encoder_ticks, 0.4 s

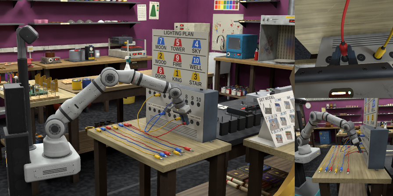R joints 16 43 66 17 50 -39, 787 -163 966, 41 11 -90, -25 97 0, 16. Torso joints 416. Base. Camera -300 -2013 1587, 40 89 -22, 91 -41 0
2234,2534,2803,2236,2617,1602,16,416,0,0,2048

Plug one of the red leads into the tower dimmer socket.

2223,2571,2735,2225,2644,1625,0,416,0,0,2048
